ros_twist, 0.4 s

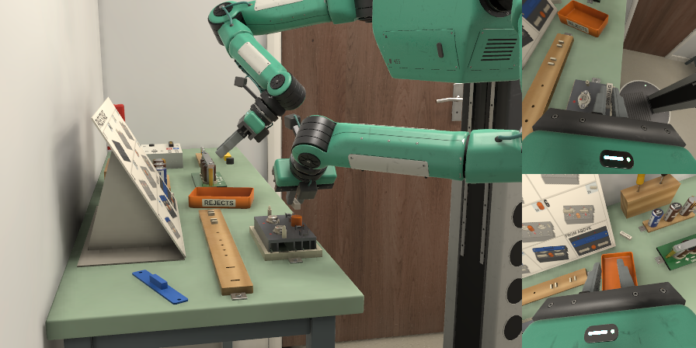R 493 -272 135, 65 -34 -67, -46 -89 1, 30. L 463 27 82, -22 -72 -66, -96 28 1, 11. Base. Camera 1067 1077 388, -44 -87 -21, -89 45 -1

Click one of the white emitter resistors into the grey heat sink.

right_twist: {linear: {x: 0.000, y: 0.000, z: 0.000}, angular: {x: 0.00, y: 0.00, z: 0.00}}
right_gripper: {position: 0.030}
left_twist: {linear: {x: 0.000, y: -0.002, z: -0.003}, angular: {x: 0.00, y: 0.00, z: 0.00}}
left_gripper: {position: 0.000}
cmd_vel: {linear: {x: 0.000, y: 0.000}, angular: {z: 0.000}}
